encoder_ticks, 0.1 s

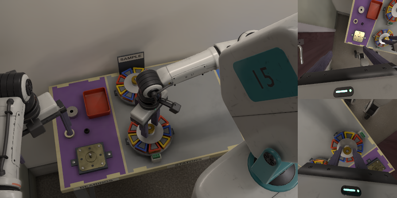R joints 86 6 -97 81 -92 82 -123, 455 28 67, 0 0 -100, -31 95 0, 45. L joints 126 53 -113 88 110 -97 31, 480 340 284, 0 0 -100, 0 -100 0, 128. Torso joints 386. Camera -10 344 1140, 44 -30 -85, -57 -82 -1
3029,2120,946,2970,997,2981,649,45,3478,2655,757,3048,3303,947,2406,128,386

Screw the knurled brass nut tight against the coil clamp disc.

3032,2118,943,2967,1001,2980,330,27,3478,2655,757,3048,3303,947,2406,128,386
